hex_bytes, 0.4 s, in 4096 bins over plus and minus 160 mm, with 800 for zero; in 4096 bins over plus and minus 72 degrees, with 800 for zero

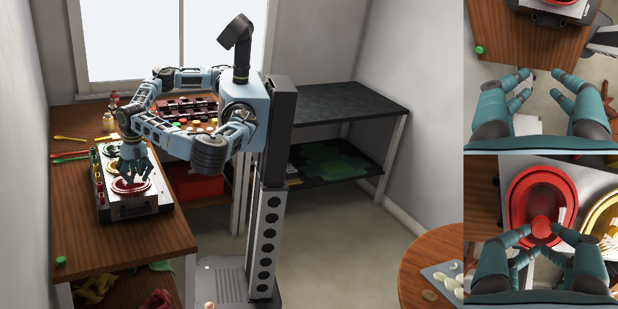R -324 856 1320, 2 100 1, -53 0 85, 24, tips 18 -19 129, 19 21 130, -19 5 125, -19 -4 125. L -272 735 1114, 1 100 0, 86 -1 51, 31, tips 18 23 131, 19 -24 131, -19 -23 131, -19 23 131. Base. Camera 1013, 3 49 87, 100 -6 0

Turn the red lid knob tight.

85475180D81580BD24EB5800800800800800800800800800800800800800800800800800800B90800800800800800800800800800800800800800800800
